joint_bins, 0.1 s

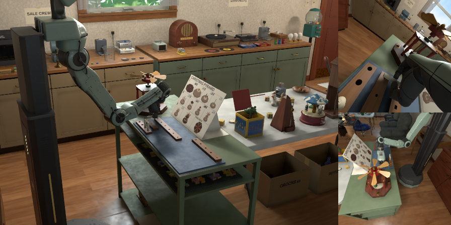R joints -9 25 85 35 -96 -63, 613 212 843, 0 0 -100, 15 99 0, 1, tips 22 41 129, 25 68 130, 8 54 76, -14 51 68. Torso joints 626. Base. Camera -416 -1707 1772, 47 79 -38, 86 -51 1

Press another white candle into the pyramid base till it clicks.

128 128 126 127 130 125 1 128 128 128 128 128 128 128 128 128 128 128 128 128 128 128 128
